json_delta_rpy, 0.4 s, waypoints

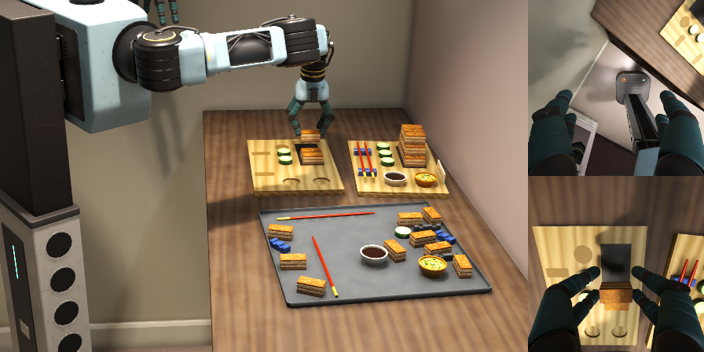R 578 -114 81, 4 6 -100, 82 -58 0, 40, tips 19 -28 131, 19 28 131, -19 29 132, -19 -30 131. L 349 220 335, 0 0 -100, 0 -100 0, 112, tips 19 66 131, 19 -66 131, -19 -66 131, -19 66 131. Base. Camera -676 -1403 789, 59 69 -43, 76 -65 2

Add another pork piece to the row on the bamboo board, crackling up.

{"right": {"position": {"x": 1.6, "y": 3.5, "z": -2.0}, "rotation": {"roll": 0.2, "pitch": -0.2, "yaw": -0.7}, "thumb": {"thumb_x": 0.0, "thumb_y": -0.2, "thumb_z": 0.3}, "index": {"index_x": 0.0, "index_y": -0.5, "index_z": 0.2}, "middle": {"middle_x": 0.0, "middle_y": -14.1, "middle_z": -3.1}, "ring": {"ring_x": 0.0, "ring_y": 15.0, "ring_z": -4.0}}, "left": {"position": {"x": -0.3, "y": -0.8, "z": 0.3}}}
